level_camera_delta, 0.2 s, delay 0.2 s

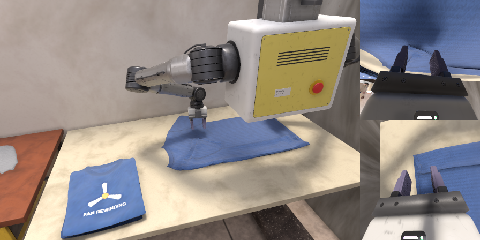R 523 548 1031, 18 56 -81, -98 -1 -22, 46. L 61 623 1041, 1 97 -25, 100 0 5, 51. Base. Camera 688, -3 49 87, 100 6 0

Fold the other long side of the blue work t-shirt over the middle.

R500500500 L500466512484505499494 B500500500
